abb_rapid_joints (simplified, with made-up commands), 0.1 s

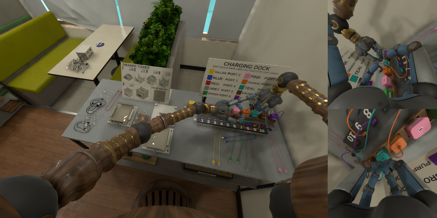R joints 74 73 -96 74 70 -78 12, 658 -696 127, 4 -8 -100, 99 -16 5, 1, tips 0 -10 179, 13 0 180, 0 11 179, -12 -1 180. L joints -17 43 -58 52 140 -38 -17, 575 -506 208, -10 -99 0, -99 10 0, 39, tips 0 30 163, 146 0 157, 0 -29 163, -146 0 158. Torso joints 510. Base. Head 0 54. Camera 111 -7 885, 58 0 -81, 0 -100 0
T_ROB_R: MoveAbsJ [74.3,73.3,-95.8,74.1,70.0,-77.7,12.3], v10, fine, tool0;
T_ROB_R: g_MoveTo 0.8;
T_ROB_R: Set_thumb [0.0,-9.7,179.1];
T_ROB_R: Set_index [13.3,0.4,180.2];
T_ROB_R: Set_middle [-0.2,10.6,179.1];
T_ROB_R: Set_ring [-11.8,-0.6,180.3];
T_ROB_L: MoveAbsJ [-17.2,43.1,-58.2,51.5,139.8,-37.6,-17.0], v10, fine, tool0;
T_ROB_L: g_MoveTo 39.4;
T_ROB_L: Set_thumb [0.0,29.6,163.2];
T_ROB_L: Set_index [146.0,0.1,157.3];
T_ROB_L: Set_middle [-0.1,-29.5,163.1];
T_ROB_L: Set_ring [-145.6,-0.3,158.0];
Set_torso [510.0];
Set_base [0.0,0.0,0.0];
Set_head [-0.1,54.0];

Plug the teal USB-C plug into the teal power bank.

T_ROB_R: MoveAbsJ [76.6,72.6,-96.0,76.3,69.4,-75.0,12.6], v100, fine, tool0;
T_ROB_R: g_MoveTo 0.0;
T_ROB_R: Set_thumb [0.0,1.1,173.0];
T_ROB_R: Set_index [-5.3,0.4,169.5];
T_ROB_R: Set_middle [0.0,-6.1,169.2];
T_ROB_R: Set_ring [7.3,-0.5,169.2];
T_ROB_L: MoveAbsJ [-17.3,43.0,-58.2,51.4,139.8,-37.6,-17.2], v10, fine, tool0;
T_ROB_L: g_MoveTo 39.8;
T_ROB_L: Set_thumb [0.0,29.5,163.1];
T_ROB_L: Set_index [146.5,0.1,156.6];
T_ROB_L: Set_middle [-0.1,-29.6,163.0];
T_ROB_L: Set_ring [-145.9,-0.4,157.8];
Set_torso [511.2];
